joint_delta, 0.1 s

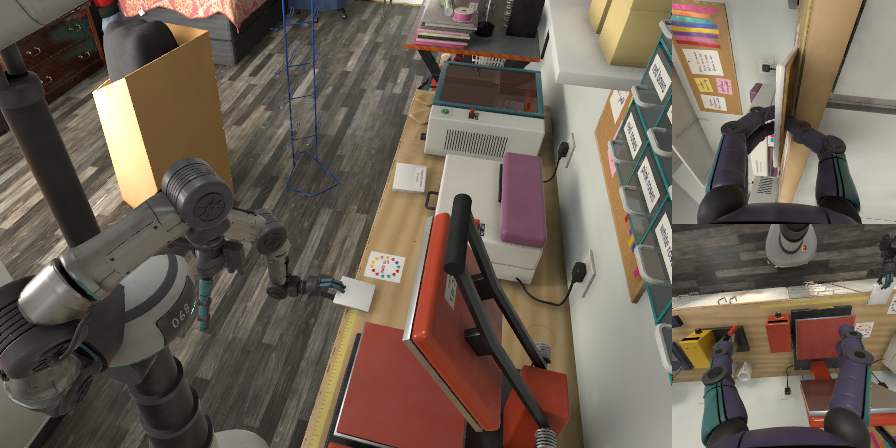R joints 158 15 64 72 152 109 142, 256 -75 1304, 0 0 -100, 0 100 0, 83, tips 0 -50 96, 8 49 97, -8 49 97. L joints 43 43 32 57 -47 95 3, 309 384 810, 99 8 6, 6 0 -100, 0, tips 0 4 93, 8 -7 95, -8 -7 95. Torso joints 387. Camera 515 -453 1817, -19 72 -67, 97 26 0

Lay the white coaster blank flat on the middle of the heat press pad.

L622567457657459517439499t500473474i500527481m500526481
